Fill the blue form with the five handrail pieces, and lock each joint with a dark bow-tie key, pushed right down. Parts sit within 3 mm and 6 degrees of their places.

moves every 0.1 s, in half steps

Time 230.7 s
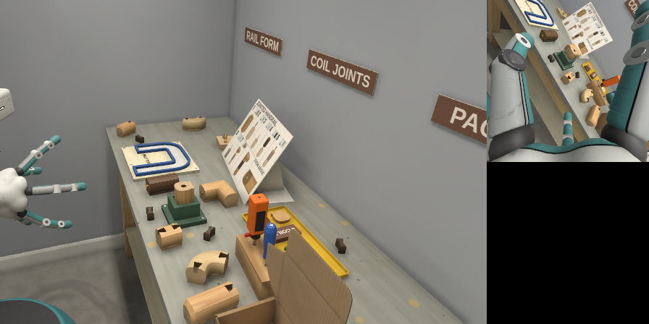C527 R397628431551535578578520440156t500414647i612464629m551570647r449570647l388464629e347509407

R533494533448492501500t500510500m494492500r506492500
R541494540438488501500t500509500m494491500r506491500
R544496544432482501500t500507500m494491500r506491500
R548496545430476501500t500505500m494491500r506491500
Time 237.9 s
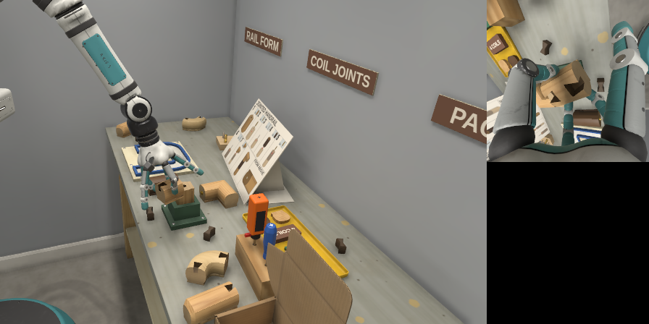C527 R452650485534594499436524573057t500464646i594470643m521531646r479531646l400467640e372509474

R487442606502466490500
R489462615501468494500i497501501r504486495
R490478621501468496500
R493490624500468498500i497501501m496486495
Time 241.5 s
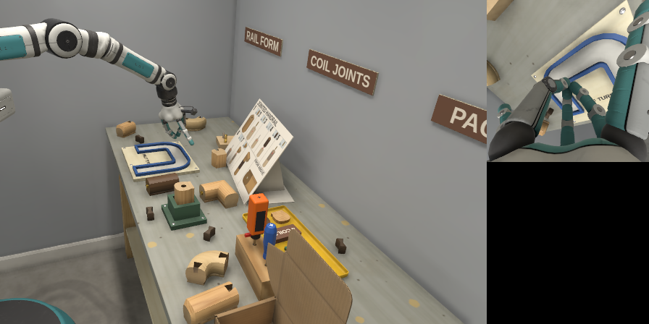C527 R439663607513597522410521462002t500492647i613463629m507507648r493507648l387463629e368558525

R528470464498496485500t500487500m507511500r495510499
R540458448497494479500t500488500m507511500r493510500
R543456445499494479500t500488500m507510500r493510500
R533464453498494483500t500488500m507510500r493510500
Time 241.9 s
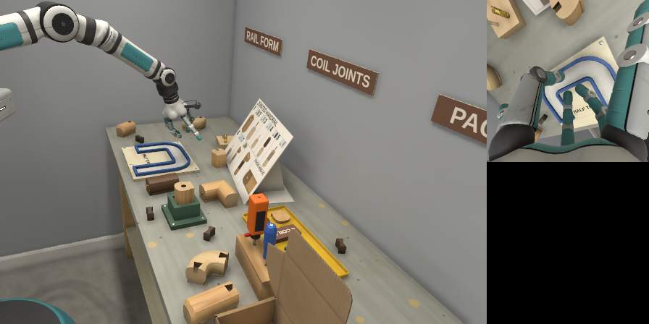C527 R446656599524595521414531459026t500478647i613463629m513517647r488517646l387463629e369545521

R521476468499496487500t500489500m507510500r493510500
R507488487t500489500m507510500r493510500
R499494496t500489500m507510500r492510500
R497498497t500488500m507510500r492510500
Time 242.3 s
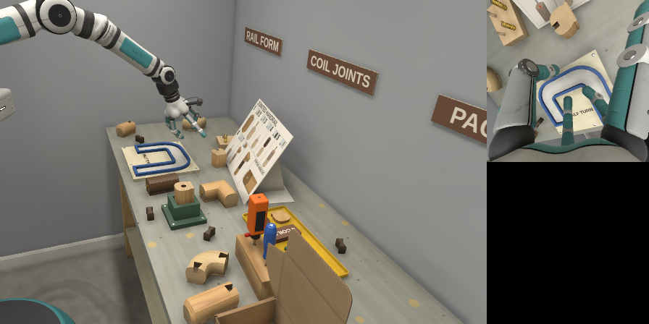C527 R451652593530593522418537457058t500463647i613463629m522530647r479529646l387463629e369541519

Rr494508500
Rm503505500
B502508500
Rm501501500 B506521500
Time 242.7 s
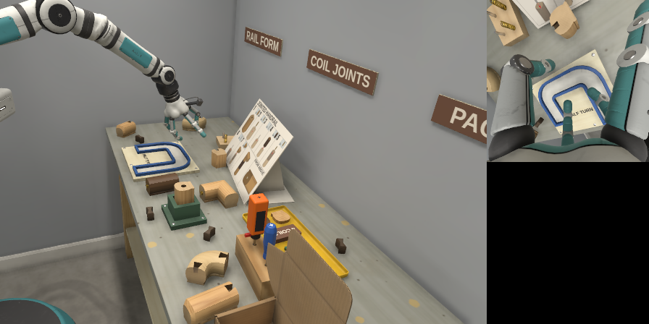C527 R451652593530593522418537457075t500454647i613463629m526537647r473537646l387463629e369541520

R499500504498500500500 B511535501
B515546501
B517553501
B517555501
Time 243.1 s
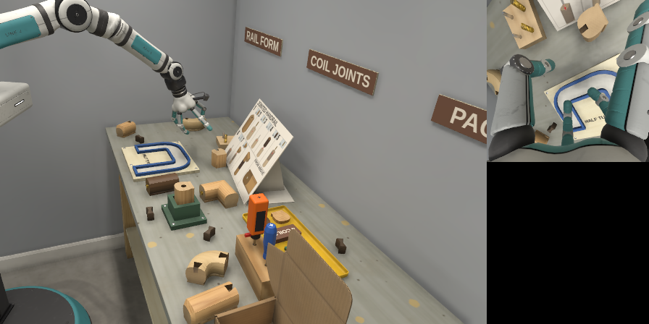C527 R456653614530593521418536456076t500454647i613463629m527537647r473537646l387463629e374542539

B516552501
B514546501
B511536501
B507523501
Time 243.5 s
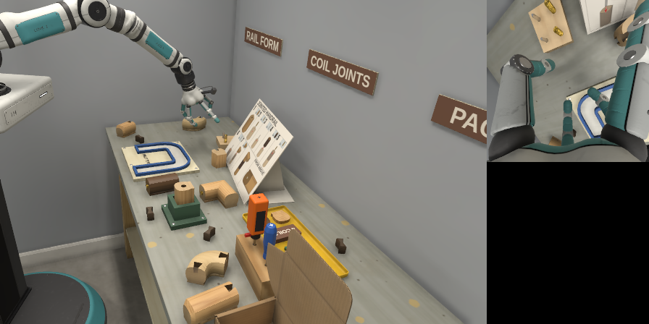C527 R461653636530593521418536456076t500454647i613463629m527537647r473537646l387463629e379541560

hold
hold
hold
hold
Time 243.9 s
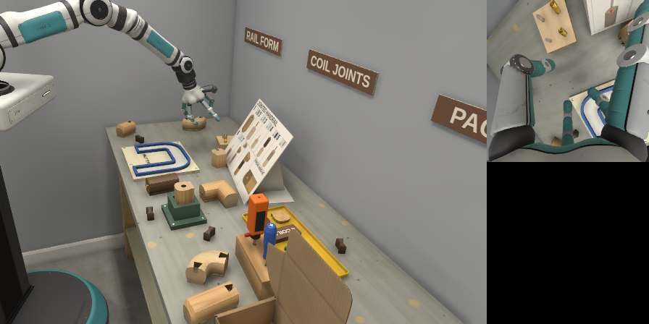C527 R461651636530593521418537456076t500454647i613463629m527537647r473537646l387463629e380540562

hold
hold
hold
hold
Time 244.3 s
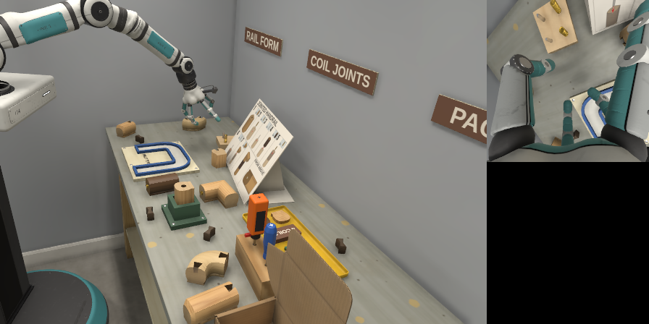C527 R462652637530593521418536456076t500454647i613463629m527537647r473537646l387463629e380541562

R497498497
R499508498e501516502
R499524498e501532502
R499538498e501546502
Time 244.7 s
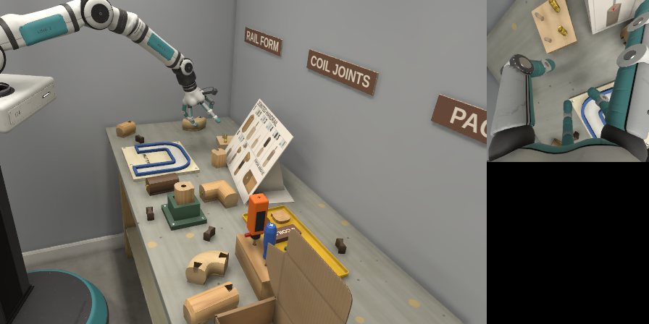C527 R462655637530593521418536456076t500454647i613463629m527537647r473537646l387463629e380544562

R498546500e501552502
R498544500e501550502
R497536497e500544502
R497532497e500542500
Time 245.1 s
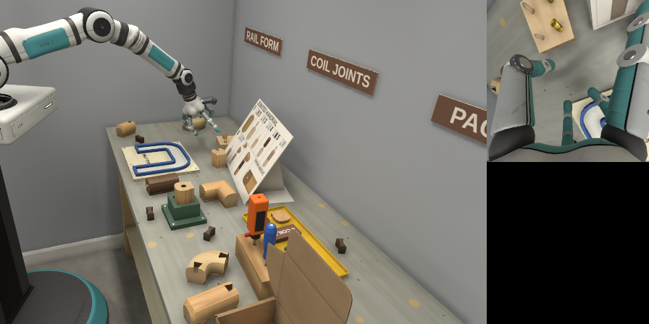C527 R462666637530593521418536456076t500454647i613463629m527537647r473537646l387463629e380554563

R499522498e498536500
R499508498
hold
hold
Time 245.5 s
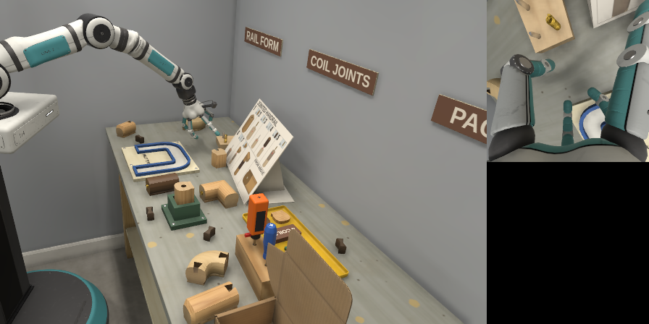C527 R462669637530593521418537456076t500454647i613463629m527537647r473537646l387463629e380557562

hold
hold
R505490481492500498500
R515480458482500497500
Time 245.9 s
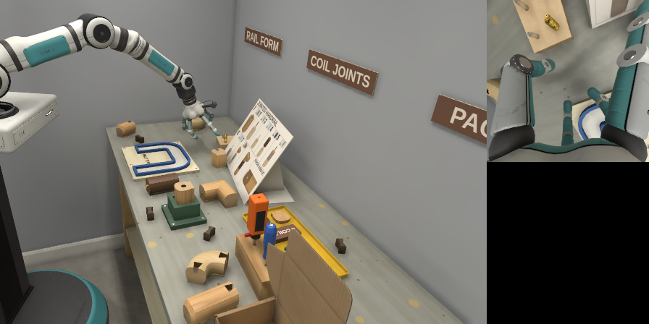C527 R462669637530593520418536456076t500454647i613463629m527537647r473537646l387463629e380557562

R527468435472500497500
R535462418460500494500
R537464412453502492500
R535474418449504489500
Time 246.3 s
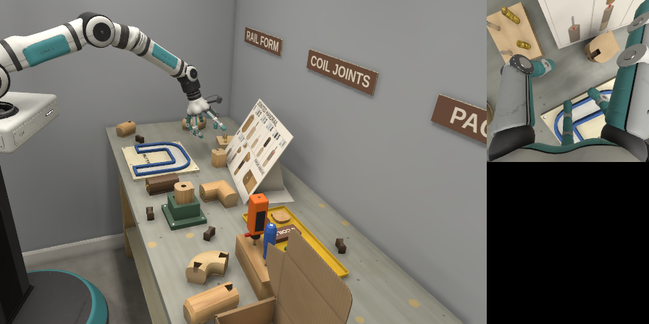C527 R470662619534594493419525447076t500454647i613463629m527537647r473537646l387463629e381557561

R532494432457504489500
R527516449468502490500
R523528467481500493500
R515530481
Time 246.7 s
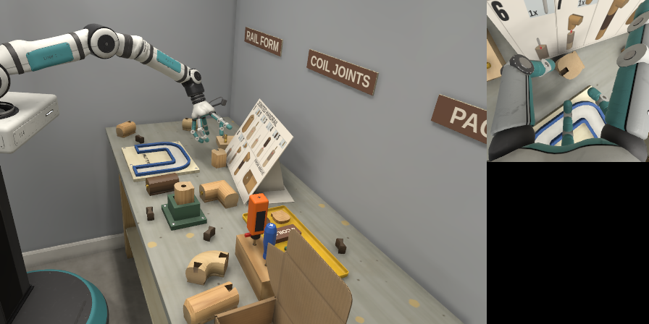C527 R476663607539587471420517443076t500454647i613463629m527537647r473537646l387463629e383566562

R507520489
R501506494
hold
hold
